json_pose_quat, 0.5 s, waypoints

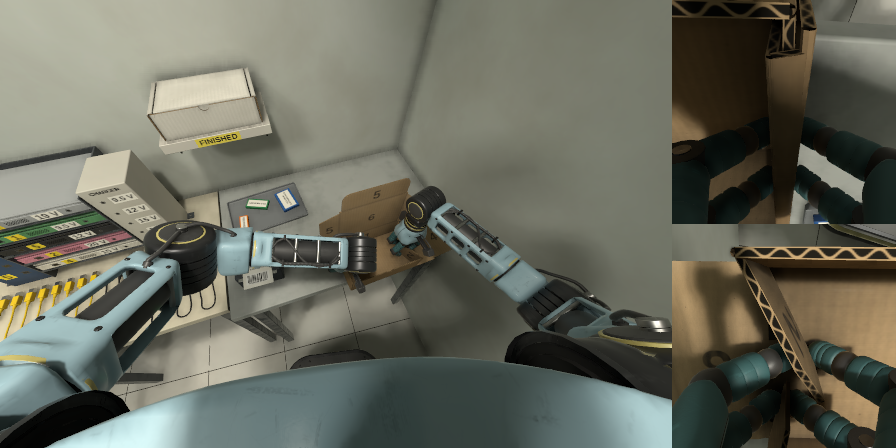R 437 -253 815, 2 1 -100, -27 96 1, 0, tips 21 6 125, 19 22 127, -19 7 128, -19 -9 128. L 408 -57 842, 40 11 -91, -26 97 0, 4, tips 19 11 127, 19 -9 127, -19 -9 127, -19 10 128. Base. Head -7 57. Camera 120 -8 1481, 54 -6 -84, -12 -99 0
{"right": {"position": [0.437, -0.253, 0.815], "rotation": [0.009, -0.137, 0.991, 0.004], "gripper": 0.000, "thumb": [0.021, 0.006, 0.125], "index": [0.019, 0.022, 0.127], "middle": [-0.019, 0.007, 0.128], "ring": [-0.019, -0.009, 0.128]}, "left": {"position": [0.408, -0.057, 0.842], "rotation": [0.211, -0.127, 0.969, 0.028], "gripper": 0.004, "thumb": [0.019, 0.011, 0.127], "index": [0.019, -0.009, 0.127], "middle": [-0.019, -0.009, 0.127], "ring": [-0.019, 0.010, 0.128]}, "base": [0.000, 0.000, 0.000], "head": [-0.117, 1.001]}

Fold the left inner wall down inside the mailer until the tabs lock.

{"right": {"position": [0.436, -0.254, 0.803], "rotation": [0.010, -0.136, 0.991, -0.001], "thumb": [0.022, 0.010, 0.123], "index": [0.019, 0.018, 0.127], "middle": [-0.019, 0.004, 0.127], "ring": [-0.019, -0.005, 0.127]}, "left": {"position": [0.413, -0.056, 0.841], "rotation": [0.359, -0.121, 0.924, 0.049], "gripper": 0.002, "thumb": [0.019, 0.012, 0.128], "index": [0.019, -0.008, 0.127], "middle": [-0.019, -0.003, 0.124], "ring": [-0.019, 0.004, 0.125]}}
